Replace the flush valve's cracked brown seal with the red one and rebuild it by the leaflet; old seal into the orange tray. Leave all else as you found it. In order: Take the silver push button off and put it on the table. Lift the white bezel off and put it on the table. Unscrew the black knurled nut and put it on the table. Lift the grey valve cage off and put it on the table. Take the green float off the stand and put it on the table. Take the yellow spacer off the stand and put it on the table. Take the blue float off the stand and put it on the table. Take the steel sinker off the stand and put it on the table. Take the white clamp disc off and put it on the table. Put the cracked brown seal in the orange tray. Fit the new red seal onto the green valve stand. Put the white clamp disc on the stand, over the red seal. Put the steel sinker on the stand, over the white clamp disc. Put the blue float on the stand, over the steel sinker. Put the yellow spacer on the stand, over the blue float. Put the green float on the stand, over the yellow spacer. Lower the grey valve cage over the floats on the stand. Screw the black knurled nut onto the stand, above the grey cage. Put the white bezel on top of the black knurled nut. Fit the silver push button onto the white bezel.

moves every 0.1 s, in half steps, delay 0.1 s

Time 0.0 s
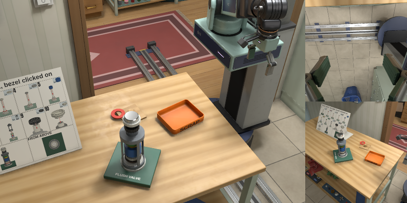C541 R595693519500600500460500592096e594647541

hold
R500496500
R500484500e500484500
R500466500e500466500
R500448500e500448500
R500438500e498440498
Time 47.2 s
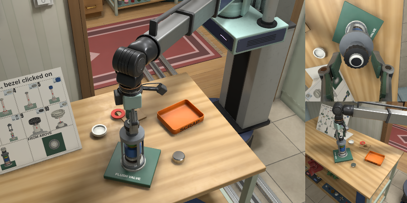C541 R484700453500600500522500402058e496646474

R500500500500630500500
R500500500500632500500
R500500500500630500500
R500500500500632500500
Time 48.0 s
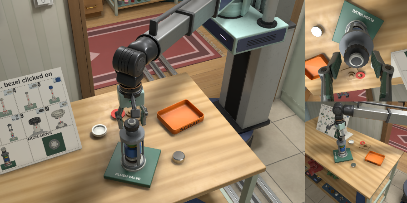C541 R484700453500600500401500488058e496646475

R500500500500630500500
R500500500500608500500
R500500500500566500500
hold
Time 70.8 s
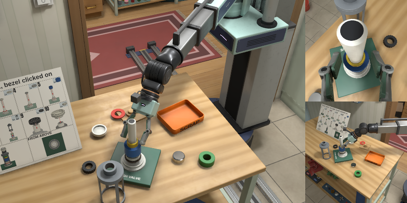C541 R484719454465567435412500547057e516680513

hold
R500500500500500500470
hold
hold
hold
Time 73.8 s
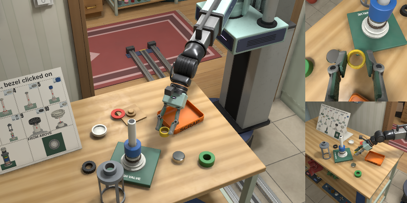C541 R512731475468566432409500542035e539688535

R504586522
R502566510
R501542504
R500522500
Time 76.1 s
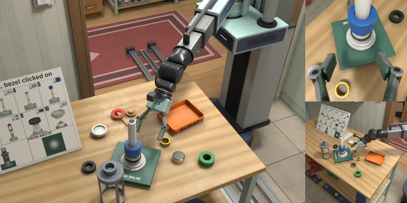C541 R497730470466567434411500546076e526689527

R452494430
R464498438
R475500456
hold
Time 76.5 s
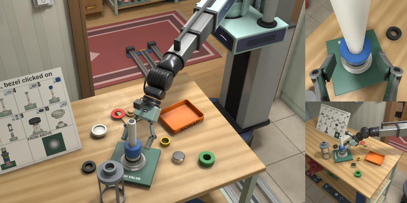C541 R486728456465567435412500547076e518687515

hold
R500500498
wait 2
R500500500500500500470
hold
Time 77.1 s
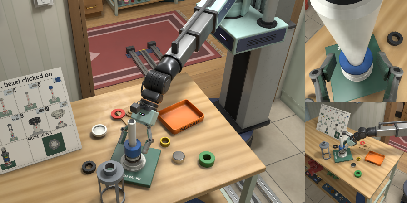C541 R484728453465567435412500547076e516688512

hold
hold
R500500500
hold
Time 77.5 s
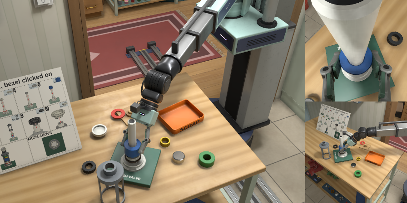C541 R484728453465567435412500547053e516687512

R500488500500500500492
R500470500
R500442500
R500414500
R500392500
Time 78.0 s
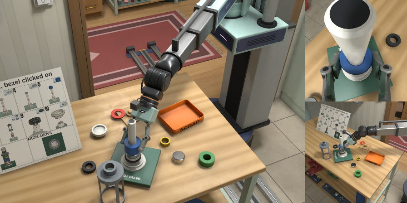C541 R484723453465567435412500547053e516684512

R500380500
R500376500
R500378500
R487390496500502500500
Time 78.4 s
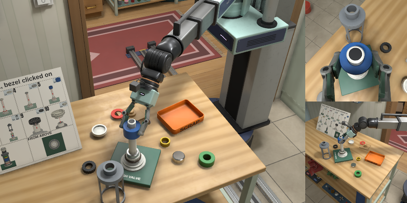C541 R484704453465567435412500547053e516667512

R466410490
R434438482500504500500
R404468475500506500500
R387494472500506500500
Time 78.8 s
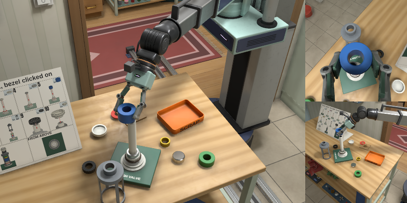C541 R479687452464567435412500548053e512652510

R378510470498506500500
R379526472498506500500
R383540471500508500500
R389556474500508502500
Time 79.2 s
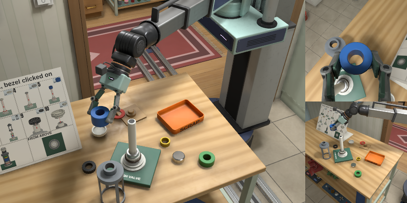C541 R462687447462567436414500551053e494652504

R399570474500506502500
R411586480500506500500
R426598483500506500500
R442610486500506500500
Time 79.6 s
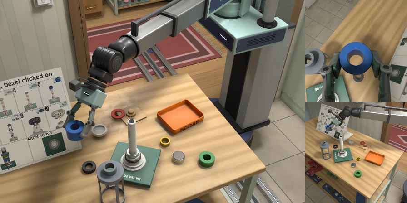C541 R441699442459567438416500555053e479662497

R457616490500508500500
R470622493500508500500
R481626495500506500500
R489624498500506500500
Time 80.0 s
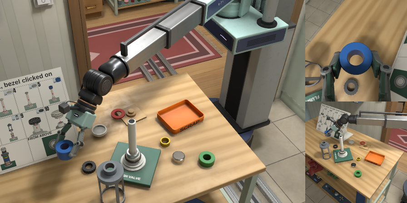C541 R432719440457567440419500558053e472680494

R496618499
R500602500
R502580502
R502554502
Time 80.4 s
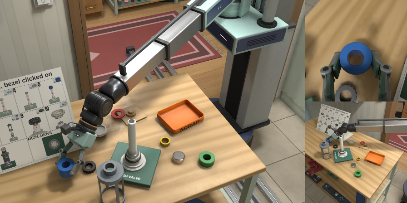C541 R431739439455567441420500560053e471698493

R500530500
R500514500
R500506500
hold
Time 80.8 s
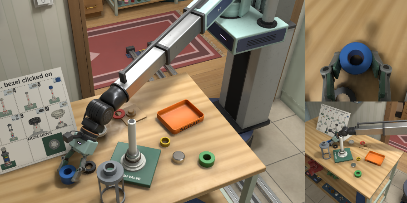C541 R431746440455567441420500560053e472704493

hold
R500502500500500500520
hold
hold
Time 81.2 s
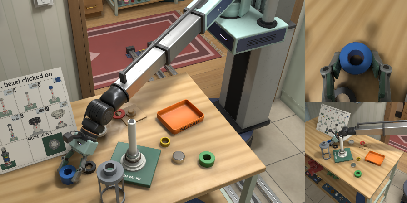C541 R431747440455567441420500560058e472705493

hold
hold
hold
R505490505
R513476516
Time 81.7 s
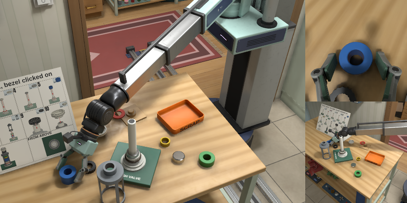C541 R431747440455567441420500560073e472705493

R524454532
R538434548
R556430561
R574442569500496500500
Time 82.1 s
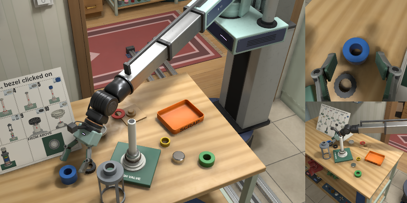C541 R436738445455567441420500560073e475699498

R591462572500494500500
R598478575500492500500
R604486576500490500500
R605492574500490500500
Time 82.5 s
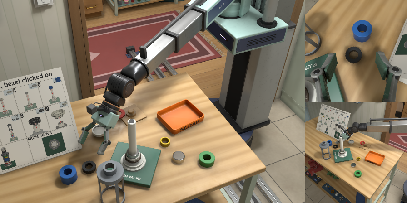C541 R451732458457567439418500558073e488691511

R611492569500490500489
R613494562500490500500
R617496547500490500500
R619498524500490500500
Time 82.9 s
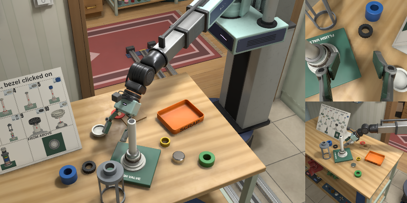C541 R470730470461566437415500553062e505690525

R608502492502492500500
R583504456502494500500
R546506428500494498500
R507504417500496498500
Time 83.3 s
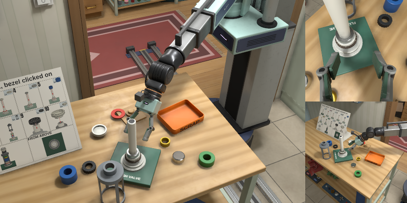C541 R488731468463567435413499549062e520690528

R482502424
R472500436
R477500455
R487500476
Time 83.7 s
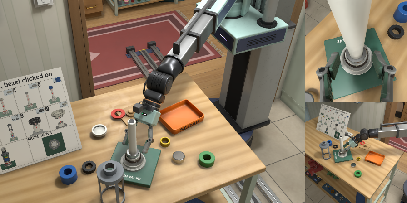C541 R485731455465567435412500548062e518690516

R494500491
hold
hold
hold
R500500500500500500470
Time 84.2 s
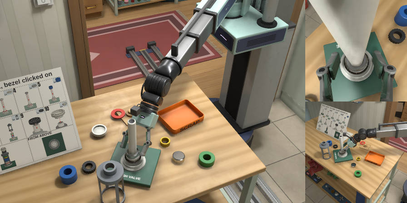C541 R484731453465567435412500548062e516690512

hold
hold
hold
hold
hold
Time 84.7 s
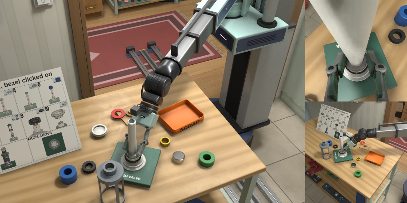C541 R484731453465567435412500548040e516690512

R500496500
R500478500500500500490
R500452500
R500420500
R500394500
